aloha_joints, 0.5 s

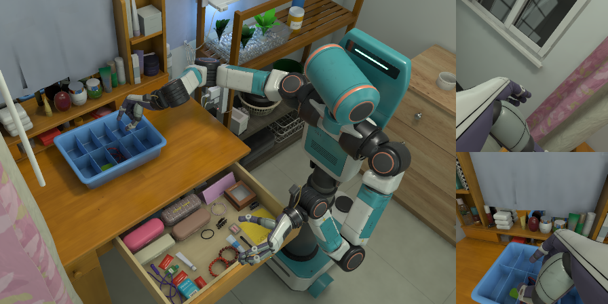R joints 65 68 -37 111 32 -104 124, 578 -473 996, 63 -3 -77, -5 -100 0, 20, tips 15 20 122, 15 75 123, 7 36 87, -9 32 78, -19 33 70. L joints 31 12 -18 138 -3 -82 102, 561 89 996, 70 -67 -25, -68 -73 4, 93, tips 15 10 122, 21 -103 119, 4 -105 123, -13 -106 119, -28 -102 98. Torso joints 273. Camera 1036 445 1994, -48 -46 -75, -75 66 8
[0.548, 0.214, -0.316, 2.411, -0.045, -1.426, 1.783, 1.00, 0.015, 0.010, 0.122, 0.021, -0.103, 0.119, 0.004, -0.105, 0.123, -0.013, -0.106, 0.119, -0.028, -0.102, 0.098, 1.128, 1.192, -0.639, 1.940, 0.552, -1.812, 2.159, 0.22, 0.015, 0.020, 0.122, 0.015, 0.075, 0.123, 0.007, 0.036, 0.087, -0.009, 0.032, 0.078, -0.019, 0.033, 0.070, 0.273]

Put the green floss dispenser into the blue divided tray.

[0.548, 0.213, -0.316, 2.412, -0.046, -1.427, 1.783, 1.00, 0.015, 0.010, 0.122, 0.021, -0.103, 0.119, 0.004, -0.105, 0.123, -0.013, -0.106, 0.119, -0.028, -0.101, 0.098, 1.104, 1.225, -0.617, 1.991, 0.558, -1.795, 2.196, 0.21, 0.015, 0.020, 0.122, 0.015, 0.075, 0.123, 0.007, 0.036, 0.087, -0.009, 0.032, 0.078, -0.018, 0.033, 0.070, 0.273]
